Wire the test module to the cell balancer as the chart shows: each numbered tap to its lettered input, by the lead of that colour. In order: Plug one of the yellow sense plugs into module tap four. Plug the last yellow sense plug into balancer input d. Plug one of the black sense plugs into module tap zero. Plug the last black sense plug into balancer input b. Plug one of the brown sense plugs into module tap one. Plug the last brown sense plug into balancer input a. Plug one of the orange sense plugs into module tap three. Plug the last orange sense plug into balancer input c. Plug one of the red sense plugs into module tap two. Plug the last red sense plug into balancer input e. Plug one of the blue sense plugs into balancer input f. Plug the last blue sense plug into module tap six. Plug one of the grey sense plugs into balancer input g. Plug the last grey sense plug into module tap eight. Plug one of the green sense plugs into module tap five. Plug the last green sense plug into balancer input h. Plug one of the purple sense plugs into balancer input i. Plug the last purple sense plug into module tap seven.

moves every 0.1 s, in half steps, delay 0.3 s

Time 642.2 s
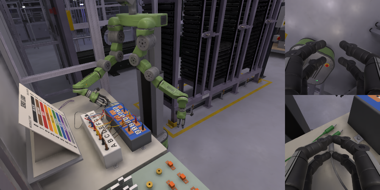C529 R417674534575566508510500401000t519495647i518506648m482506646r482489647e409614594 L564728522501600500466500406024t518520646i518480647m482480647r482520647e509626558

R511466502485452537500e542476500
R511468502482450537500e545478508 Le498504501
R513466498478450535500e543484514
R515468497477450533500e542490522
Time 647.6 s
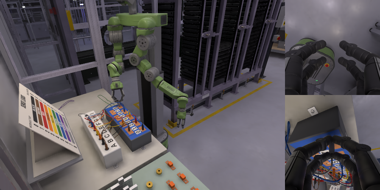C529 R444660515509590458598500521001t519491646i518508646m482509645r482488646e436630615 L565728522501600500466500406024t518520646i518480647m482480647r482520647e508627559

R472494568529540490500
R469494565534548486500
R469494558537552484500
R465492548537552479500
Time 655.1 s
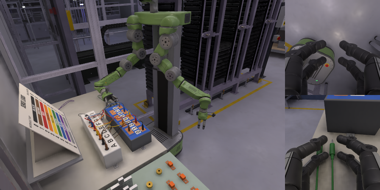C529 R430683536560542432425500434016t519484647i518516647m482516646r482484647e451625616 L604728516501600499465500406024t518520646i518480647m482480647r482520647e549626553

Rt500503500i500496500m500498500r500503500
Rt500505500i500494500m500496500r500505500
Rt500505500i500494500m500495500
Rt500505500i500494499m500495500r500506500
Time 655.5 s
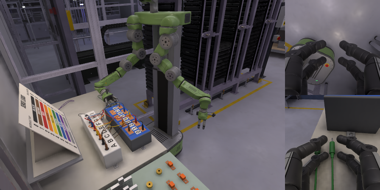C529 R430684536560542432425500434016t519484647i518516647m482516646r482484646e451625616 L605728516501600499465500406024t518520646i518480647m482480647r482520647e549626553

Rt500505500i500494500m500495500r500506500
Rt500505500i500494500m500495500r500506500
Rt500505500i500495500m500495500r500507499
Rt500506500i500493499m500500499r500503499
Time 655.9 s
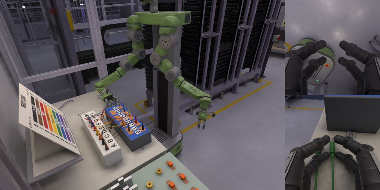C529 R430684536560542432425500434004t519489647i518509647m482512646r482487647e451625616 L605728516501600499465500406024t518520646i518480647m482480647r482520647e549626553

Rt500506500i500494499m500500499
Rt500504498i500494497m500495498r500507497
Rt500508496i500488495m500489497r500513496
Rt500511494i500483491m500484494r500518493
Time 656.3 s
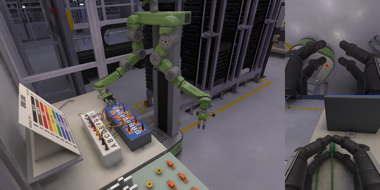C529 R430684536560542432425500434000t519494648i518506648m482509647r482489648e451625616 L605728516501600499465500406024t518520646i518480647m482480647r482520647e549626553

Rt500513494i500481491m500483493r500519492
Rt500513494i500481490m500483492r500519491
Ri500481490r500519491
hold
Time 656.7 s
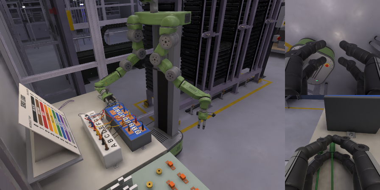C529 R430684536560542432425500434000t519495647i518506648m482508647r482490648e451625616 L605728516501600499465500406024t518520646i518480647m482480647r482520647e549626553

Rt500512494
hold
hold
hold
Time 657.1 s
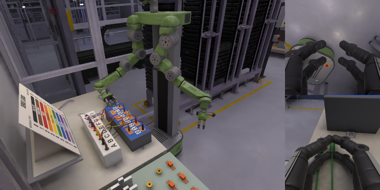C529 R430684536560542432425500434000t519495647i518506648m482508647r482490648e451625616 L605728516501600499465500406024t518520646i518480647m482480647r482520647e549626553

hold
hold
hold
R501488502
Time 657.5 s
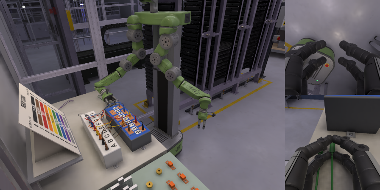C529 R430684536560542432425500434000t519495647i518505648m482508647r482490648e451625616 L605728516501600499465500406024t518520646i518480647m482480647r482520647e549626553

R500470500501498502500
R499444496506494505500
R503422493508492509500
R506404488511488512500
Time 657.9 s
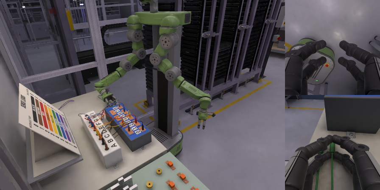C529 R430683536560542432425500434000t519495647i518505648m482508647r482490648e452625617 L605728516501600499465500406024t518520646i518480647m482480647r482520647e549626553

R507398483514484513500
R509396474515482514500
R511396470515482514500
R513400467514480517500e484454460
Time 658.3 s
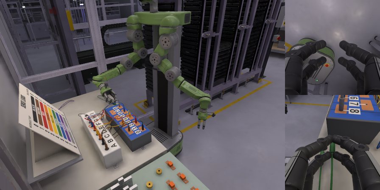C529 R430669535560550437428499431000t519495647i518505648m482508647r482490648e454619617 L604728516501600499465500406024t518520646i518480647m482480647r482520647e549626553

R513404462515480519500e481462452
R515410458515478521500e479458444
R515414455516476523500e481446438
R519420453514476524500
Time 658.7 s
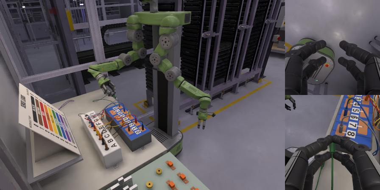C529 R432648529561563451438500422000t519495647i518505648m482508647r482490647e452609611 L604728516501600499465500406024t518520646i518480647m482480647r482520647e549626553

R519428450514474527500
R521440446513472530500
R522450444513470533500
R524468440512468535500
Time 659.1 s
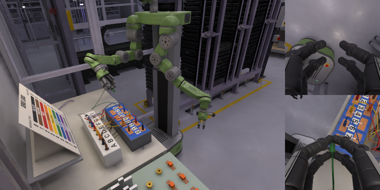C529 R435631520556577469451500413000t519495647i518505648m482508647r482490647e448598598 L605728516501600500465500406024t518520646i518480647m482480647r482520647e549626553

R526482439509468538500
R526496439506466540500
R526500439504462541500
R527504440501460543500
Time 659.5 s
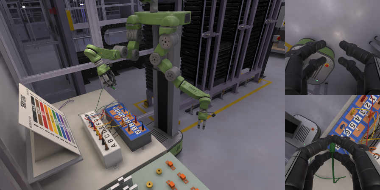C529 R440621506539591490474501403000t519495647i518505648m482508647r482490647e450582577 L605728516501600500465500406024t518520646i518480647m482480647r482520647e549626553

R525508441496458544500e550504446
R526518446493458543500e552514462 Le500500500
R522526451491454543500
R522538458487452541500
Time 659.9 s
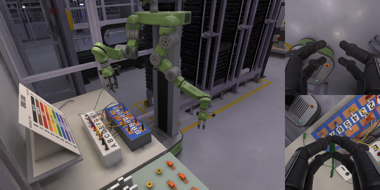C529 R444621495516599500498501400000t519495647i518505648m482508647r482490647e455580566 L605728516501600500465500406024t518520646i518480647m482480647r482520647e549626553

R519548465485450537500
R517560471482448534500
R512568479482448530500
R508572490483454524500
